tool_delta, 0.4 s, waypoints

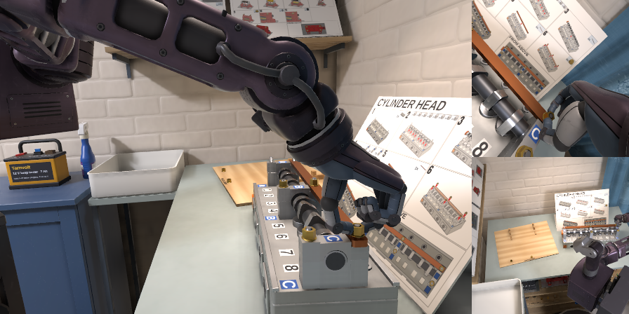R 129 165 320, 0 100 0, 99 0 17, 3, tips 15 28 91, 16 49 92, 6 37 59, -8 34 53, -18 33 48. Base. Camera 294, -1 21 98, 100 5 0

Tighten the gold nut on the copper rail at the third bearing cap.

R500500500500500500506t499496500i501505499m500500500r500500499l500500500 B500500500
